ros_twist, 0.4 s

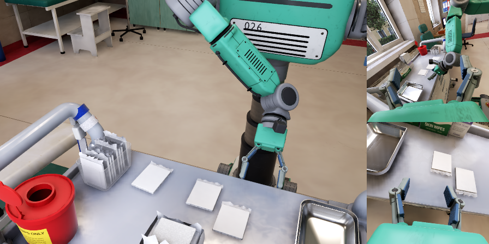R 538 76 898, 78 2 -63, 3 -100 0, 76. L 391 270 1157, 45 -89 -7, -89 -44 -7, 116. Base. Camera 1132 122 1443, -77 -32 -55, -39 92 0

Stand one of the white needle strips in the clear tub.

right_twist: {linear: {x: 0.001, y: -0.031, z: 0.001}, angular: {x: -0.01, y: 0.00, z: -0.02}}
right_gripper: {position: 0.076}
left_twist: {linear: {x: 0.000, y: 0.000, z: 0.000}, angular: {x: 0.00, y: 0.00, z: 0.00}}
left_gripper: {position: 0.116}
cmd_vel: {linear: {x: 0.000, y: 0.000}, angular: {z: 0.000}}
